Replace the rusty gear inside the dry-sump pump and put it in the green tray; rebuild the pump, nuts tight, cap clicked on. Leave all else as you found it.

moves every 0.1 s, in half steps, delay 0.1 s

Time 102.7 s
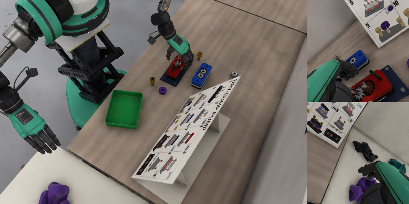C559 R414704336500600500573500432096t515488623i521606624m504606625r487607622l472604602e344706393 L533739440502600499414502551074t515497625i521409626m504409626r488408622l473412609e531666532

L500518500t500489500i500511500m500512500r500511500
L500512500t500490500i500511500m500512500r500512500
L500506500t500490500i500512500m500511500r500512500l499505499
L500502500t500495500i500506500m500500499r500505500
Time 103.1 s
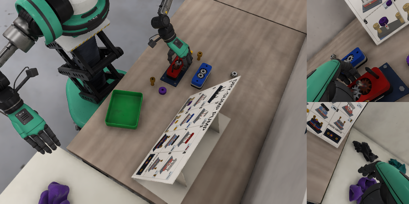C559 R414704336500600500573500432096t515488623i521606624m504606625r487607622l472604602e344706393 L533742440502600499414502551047t515485625i521423626m504423626r488423622l473422609e532667532

Lt500493499i500502499m500501499r500501499
L498502501501498502500t501478496i500508498m500505498r500503499
Lt503466491i500516496m500510498r500505499
Lt503464489i500519495m500511497r500505499
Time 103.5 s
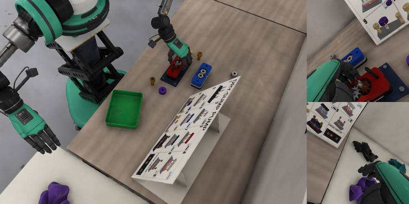C559 R414704336500600500573500432096t515488623i521606624m504606625r487607622l472604602e344706393 L533743440502600499414502551045t515484625i521424625m504423625r487424622l472427609e532667532

Lt503463488i499521495m500513497l500502500
Li499521495l500503500
Lm500513497
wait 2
L500482500
L500462500
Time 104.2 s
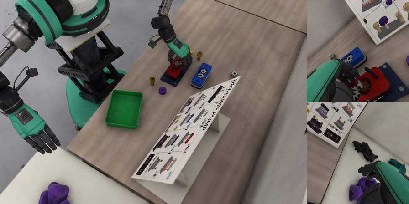C559 R414704336500600500573500432096t515488623i521606624m504606625r487607622l472604602e344706393 L533742440502600500414502551044t515483624i521424625m504424625r487424622l472430609e532667532

L500440500e491472513
L501432502
L500430500
L500432500500500500500
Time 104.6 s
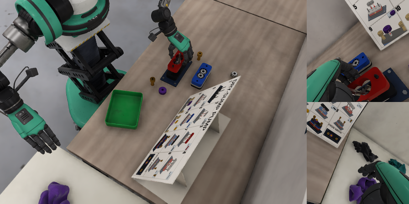C559 R414704336500600500573500432096t515488623i521606624m504606625r487607622l472604602e344706393 L533730440502600499414502551044t515483624i521424625m504424625r487424622l472430609e530662535

L502434499
L499438498
L486456498e491478500
L466474498
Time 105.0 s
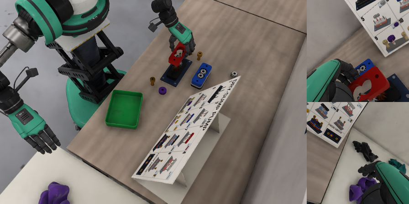C559 R414704336500600500573500432096t515488623i521606624m504606625r487607622l472604602e344706393 L532718440502600499414502551044t516483624i520424625m504424625r487424622l472430609e529659536

L438502496
L417526493
L404546493
L402556493t501463489r501505499e492494433
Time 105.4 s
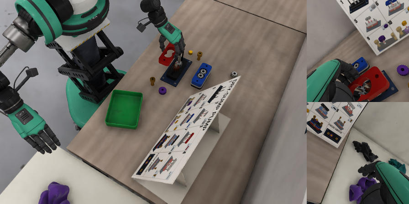C559 R414704336500600500573500432096t515488623i521606624m504606625r487607622l472604602e344706394 L517722438502600499414502551044t516483624i520424625m504424625r487424622l472430609e528657529

L404566494e491498425
L409570494e487504416
L420576496e487514416
L434578496501500502500
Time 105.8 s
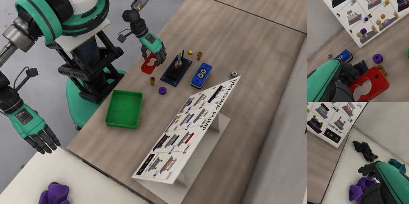C559 R414704336500600500573500432096t515488623i521606624m504606625r487607622l472604602e344706393 L499737437502600499414502551044t516483624i520424625m504424625r488424621l472430609e525657513

L459566497
L480550500
L494526501t500463488
hold
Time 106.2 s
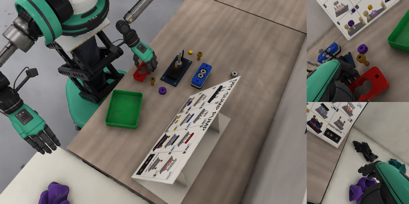C559 R414704336500600500573500432096t515488623i521606624m504606625r487607622l472604602e344706394 L493748437501600500414501551044t516483624i520424625m504424625r488424621l472430609e525662505

hold
hold
L501500502
L501506502
L501510502
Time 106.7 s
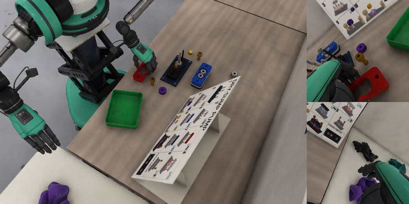C559 R414704336500600500573500432096t515488623i521606624m504606625r487607622l472604602e344706394 L493748437501600500414501551044t515483624i520424625m504424625r488424621l472430609e525663505

L500510500
L500510500
L500510500
L500498500
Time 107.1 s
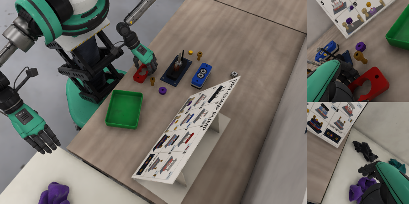C559 R414704336500600500573500432096t515488623i521606624m504606625r487607622l472604602e344706394 L494750437501600499414502551044t515483624i520424625m504424625r488424621l472430609e525664504

hold
L500498500
hold
hold
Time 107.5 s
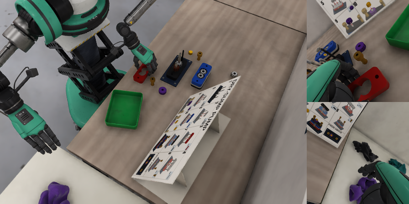C559 R414704336500600500573500432096t515488623i521606624m504606625r487607622l472604602e344706394 L494750437501600500414501551044t515483624i520424625m504424625r488424621l472430609e525664504

hold
L500500500t499473494i500515497m501509498r500503500
L500500500500502500500t500492499i500504500m500503500r500501500
Lt500501500i500499500m500499500r500499500l500499500
L501496502500500500500t500501500i500498500m500499500r500499500l500498500
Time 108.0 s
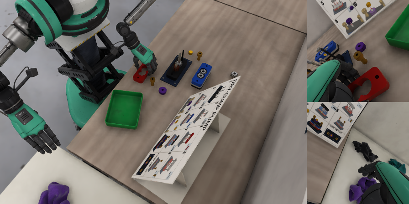C559 R414704336500600500573500432096t515488623i521606624m504606625r487607622l472604602e344706394 L493750437501600500414501551046t515485624i521424625m504424626r487424622l472430609e525664504

L500480500t500501500i500498500m500498500r500498500l500497500
L502460499500500500500t500501500i500498500m500497500r500497500l500497500
L513434500499508498500t500506500i500494500m500494500r500494500l500492500
L527418501499518498500t500508500i500492500m500492500r500491500l501488500e505462566
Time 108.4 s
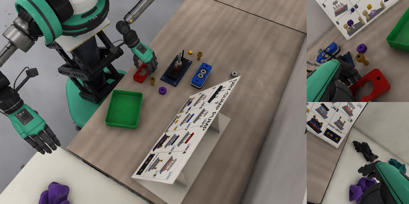C559 R414704336500600500573500432096t515488623i521606624m504606625r487607622l472604602e344706394 L494745437501600500414501552050t515487625i521421625m504421626r487421622l472426609e525661508

L547408500499524498500t500505500i500494500m500495500r500494500
L562410500498526501500i500498500
L575420500498526501500t500499500l500497500
L583430498497526499500l500497500
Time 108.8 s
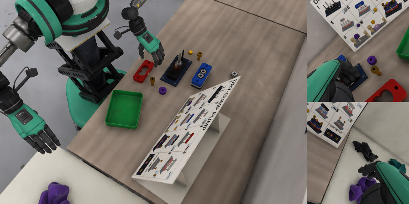C559 R414704336500600500573500432096t515488623i521606624m504606625r487607622l472604602e344706394 L504727437502600498424503565063t515493625i521415625m504415626r487414622l473415609e528657527

L590450497499524498500e506512573
L590472497499522498500
L580508500499522498500
L564542500497522499500
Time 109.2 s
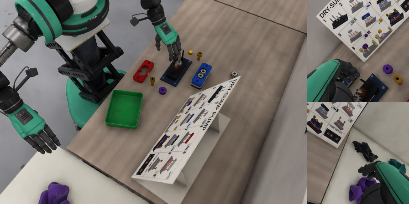C559 R414704336500600500573500432096t515488623i521606624m504606625r487607622l472604602e344706394 L521718436502600497436504576062t515492625i521415625m504415626r487414622l473412609e529661539

L545572501497522499500
L527582501497520499500e510534511
L512574501499516498500e507524501
L504552500499512498500
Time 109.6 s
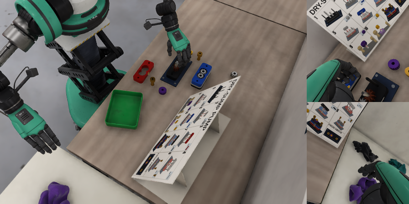C559 R414704336500600500573500432096t515488623i521606624m504606625r487607622l472604602e344706394 L530732436503600496448505585062t515492625i521415625m504415626r487414622l473412609e531668542

L500526500
L499510503
hold
hold
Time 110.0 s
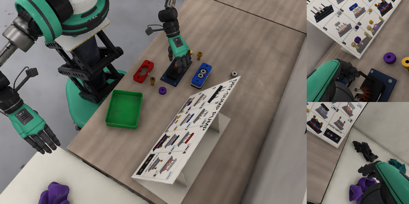C559 R414704336500600500573500432096t515488623i521606624m504606625r487607622l472604602e344706394 L530737436503600495451505587062t515492625i521415625m504415626r487414622l473412609e532670542

hold
L500510500t500495500i500505500m500506500r500506500l500506500
L500520500497502499500t500489500i500511500m500511500r500511500l500511500
L500524500t500488500i500512500m500512500r500512500l500511500
L500520500t500489500i500512500m500513500r500512500l500511500
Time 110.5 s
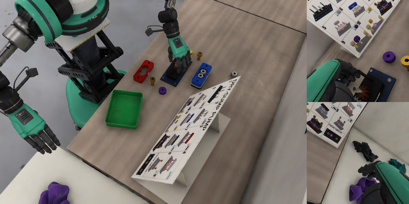C559 R414704336500600500573500432096t515488623i521606624m504606625r487607622l472604602e344706394 L530740436503600495452506587048t515485625i521422626m504422626r487422622l473421609e532671542

L500512500t500490500i500512500m500513500r500512500l500511500
L500508500t500490500i500512500m500511500r500512500l500511500
Lt500490500i500506500r500506500l500505500
Lt500499500i500501500m500503499r500506500l500506500
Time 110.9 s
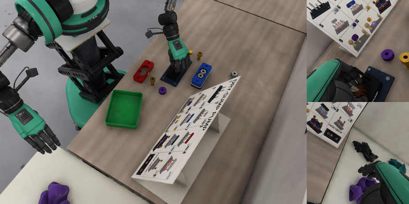C559 R414704336500600500573500432096t515488623i521606624m504606625r487607622l472604602e344706394 L530742436503600494452507587025t515475625i521436626m503434627r487436622l472434609e532672541

Lt501492498i500503499m501504498r500504500l500505500
L498502501501498502500t501485495i500507497m501506497
Lt502481494i500509497m501507497
L498500501500500500500i500509497m500508497
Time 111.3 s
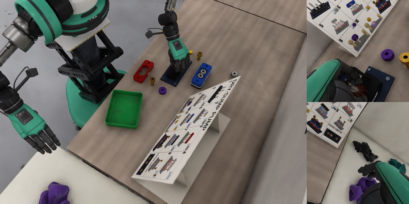C559 R414704336500600500573500432096t515488623i521606624m504606625r487607622l472604602e344706394 L530742436503600495451506587024t515474624i521436625m504434626r487441622l472439609e532672541

Lt503481495i500511497m500510497r500502500l500502500
hold
Lt502482495
hold
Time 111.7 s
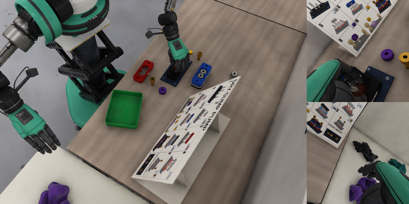C559 R414704336500600500573500432096t515488623i521606624m504606625r487607622l472604602e344706394 L530742436503600494452506587023t515473624i521436625m504435626r487443622l472441609e532672541

hold
L500482500t502484496i499510497m500508497
L502462499t502487497i499508498
L502440499i499509497
L500426500t501484495i500510497e491472513
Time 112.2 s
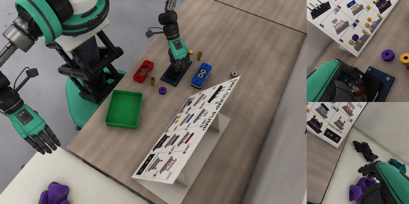C559 R414704336500600500573500432096t515488623i521606624m504606625r487607622l472604602e344706394 L530739436503600495451506587023t517474625i521436626m504435626r487443622l472441609e532671542

L498412501t500481494i500511497e489470510
L496412497t500480494e489470505
L484424485500498500500t500480494i499512497m500509497r500501500l500501500e492470488
L467454473i499513496r500502500e494470465
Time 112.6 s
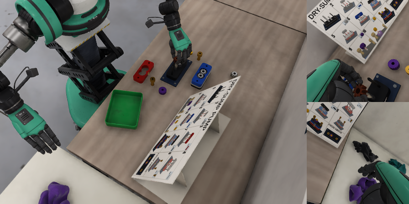C559 R414704336500600500573500432096t515488623i521606624m504606625r487607622l472604602e344706394 L530723436503600494451507587022t516473624i521436626m504436626r487443622l472441609e530665543

L447480450502496499500e496468436
L431494433t500483495i500511496m501508497e495470414
L419502423500496500500t500486496i500510497m501507497e486468396
L417506422500494500500m501507498
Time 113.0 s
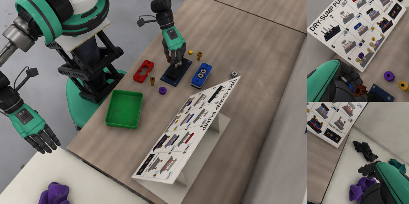C559 R414704336500600500573500432096t515488623i521606624m504606625r487607622l472604602e344706394 L518719425503600495449506586022t516473624i521436626m503436626r487445622l472442609e528658528

L418514424498494501500
L418518424497494499500i500509498e469492393
L419524423e463498394
L420528425500496500500t499484496e454502393
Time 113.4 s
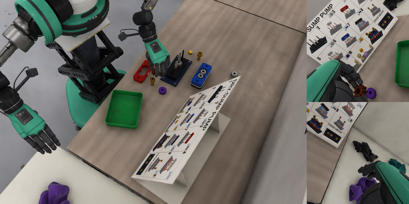C559 R414704336500600500573500432096t515488623i521606624m504606625r487607622l472604602e344706393 L502722409504600494446507584022t516474624i521437626m504437627r487445622l472442609e522656506

L420532425500494500500e453512401
L421538427t500482495i499510497m500507497e447522401
L425546429497494499500t501480494i499511496m500508496e443528408
L429554434t501479494i499512496
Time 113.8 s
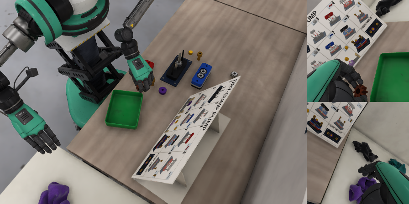C559 R414704336500600500573500432096t515488623i521606624m504606625r487607622l472604602e344706394 L485729394504600495443506582022t516474624i521437626m504436626r487445622l472442609e511660486

L437562441497496499500m501508497e457566428
L449570453498496501500e472590440
L468564471498496501500e489592463
L488550488e499568483
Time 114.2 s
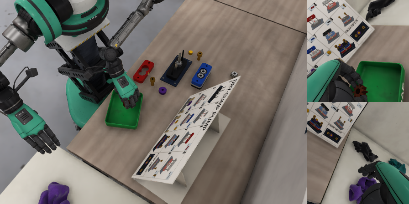C559 R414704336500600500573500432096t515488623i521606624m504606625r487607622l472604602e344706394 L473742383504600495440506580022t516474624i521437626m504437626r487445622l472442609e504675474

L499526498t500482495i499510497m500507497e501536493
Lt500485497i499508498m500507498e501514497
hold
L500498500t500485496
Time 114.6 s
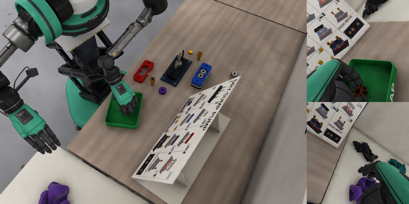C559 R414704336500600500573500432096t515488623i521606624m504606625r487607622l472604602e344706394 L473747383504600494440507580022t516474625i521437626m504437626r487445622l472442609e505680473

Li500509497
L500502500
L500506500t500486496m500506497
L500510500e502514499
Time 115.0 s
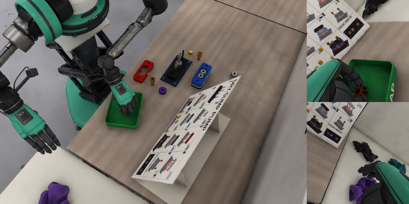C559 R414704336500600500573500432096t515488623i521606624m504606625r487607622l472604602e344706394 L473747382504600494440507580022t516474625i521437626m504437627r487445622l472442609e505680473

L500512500t501484496m500506497e502518499
L501512502e502518499
L501498502t501483496e500498500
Li499509497m501507498
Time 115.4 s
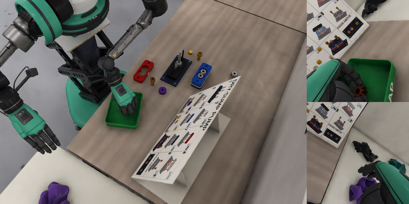C559 R414704336500600500573500432096t515488623i521606624m504606625r487607622l472604602e344706394 L473749382504600494440507580022t516474624i521437626m503437626r487445622l472442609e505682473

hold
Li499510497
hold
hold
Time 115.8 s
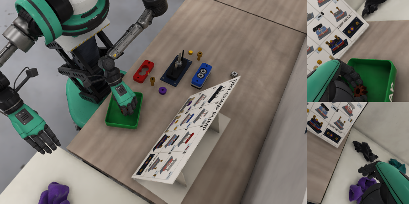C559 R414704336500600500573500432096t515488623i521606624m504606625r487607622l472604602e344706394 L473748382504600494440507580022t516474625i521437626m504437626r487445622l472442609e505682473

Lt500488497i500507498m500505498
Lt500496500i500502500m500501500e503512501
Lt500501500i500499500m500499500r500499500l500499500
Lt500501500i500499500m500499500r500498500l500498500
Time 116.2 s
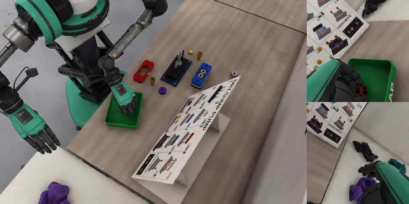C559 R414704336500600500573500432096t515488623i521606624m504606625r487607622l472604602e344706394 L473748382504600494440507580024t516475625i521436626m504436626r487445622l472442609e506683473

Lt500502500i500498500m500498500r500497500l500497500
Lt500502500i500497500m500498500r500497500l500497500
Lt500506499i500493499m500492499r500492500l500492500
Lt500511499i500489499m500488499r500482500l500487500
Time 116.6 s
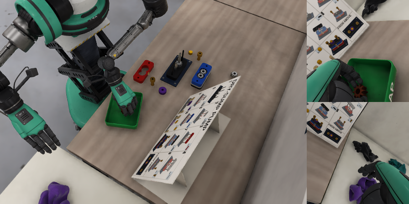C559 R414704336500600500573500432096t515488623i521606624m504606625r487607622l472604602e344706394 L473748382504600494440507580028t516477625i521433626m504434626r487442622l472439609e506683473

Lt500513499i500486499m500485499r500478500l500482500
Lt499508500i500489500m500490500l501486500
Lt499503500r500491500l501490500
Ll500494500
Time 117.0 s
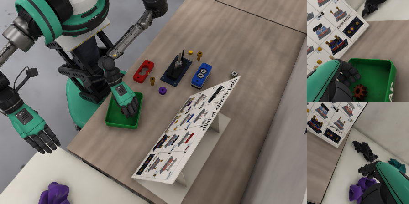C559 R414704336500600500573500432096t515488623i521606624m504606625r487607622l472604602e344706394 L473748382504600494440507580055t515489624i521419625m504419625r487420622l472420610e506683473

L500492500t500501500i500498500m500498500r500497500l500495500
L500474500t500504500i500496500m500496500r500495500l500495500e505508502
L504450503500498500500l500496500e512514507
L517428508500494500500e518512514
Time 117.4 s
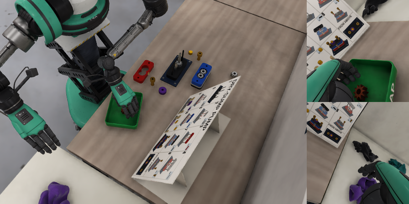C559 R414704336500600500573500432096t515488623i521606624m504606625r487607622l472604602e344707393 L473745382504600494440507580060t515491624i521416625m504416625r487415622l472413610e507684474

L535416514500492500500t500501500
L559420523500492500500
L579436531502492499500l500499499
L593454538502492499500
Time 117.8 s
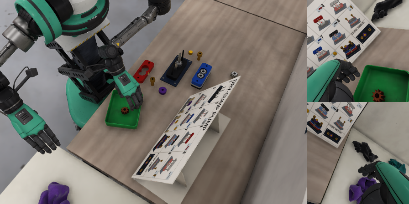C559 R414704336500600500573500432096t515488623i521606624m504606625r487607622l472604602e344706394 L481730386504600494436507577063t515493624i521414625m504415625r487413622l472412610e513681480

L601468541500492500500l500498499e551486562
L605478543500492500500l499496499e549490565
L605486543500492500500l499496499e543496564
L605492543500492500500l499496499e539502563
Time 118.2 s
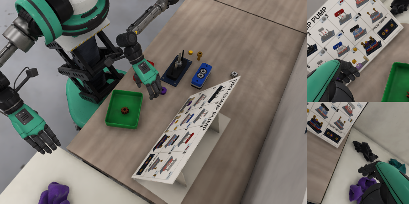C559 R414704336500600500573500432096t515488623i521606624m504606625r487607622l472604602e344706394 L502724394505600495432507573063t515493624i521414625m504415625r487413622l473412610e523679493

L605498543501490502500l500499500e534504562
L606502543503490501500e528504560
L606504541502492499500l500501500e524506555
L605510543502492499500l500501500e522510556
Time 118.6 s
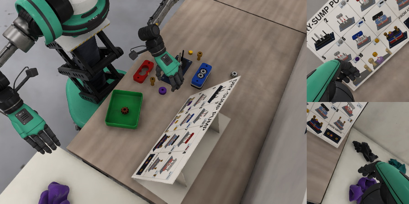C559 R414704336500600500573500432096t515488623i521606624m504606625r487607622l472604602e344706393 L523723402504600496427506568063t515493624i521414625m504415625r487413622l472410609e530680505

L605510543500492500500e519512553
L605514543500492500500e515510550
L604516542500492500500e512508548
L604518542500490500500
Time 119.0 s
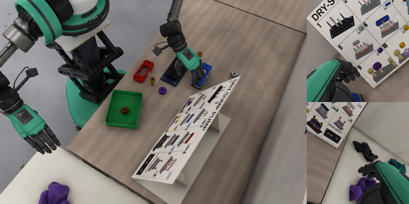C559 R414704336500600500573500432096t515488623i521606624m504606625r487607622l472604602e344706393 L544726411504600496424506565063t515493624i521414625m504415625r487413622l472411609e533683515

R500500500 L606518541499490498500
L605522543499492498500
L604524542500492500500
L604524542500492500500e502508519
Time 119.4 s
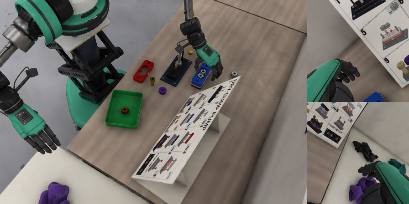C559 R414704336500600500573500432096t515488623i521606624m504606625r487607622l472604602e344706394 L565730419505600496420506560063t515493624i521414625m504415625r487413622l472411609e534686522

L602526542500490500500
L602526542499490498500
L598532540500492500500
L593534538500492500500
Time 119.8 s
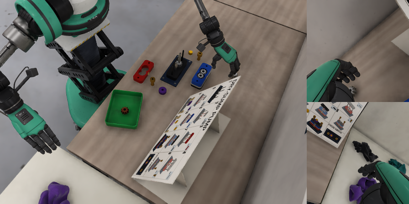C559 R414704336500600500573500432096t515488623i521606624m504606625r487607622l472604602e344706394 L586735427505600496416506555063t515493624i521414625m504415625r487413622l472411609e534688523

L582534532501492497500
L558530524501494497500
L535522514
L514512507
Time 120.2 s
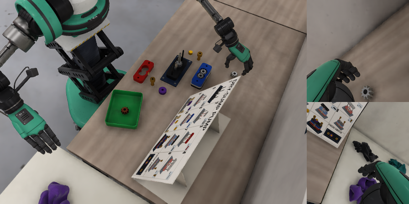C559 R414704336500600500573500432096t515488623i521606624m504606625r487607622l472604602e344706394 L601742433505600497414505551063t515493624i521414625m504415625r487413622l472411609e534692520

hold
hold
L497514499500512500500t500497500i500502500m500502500r500501500l500502500
L496528497498524501500t500492500i500508500m500507500r500507500l500508500
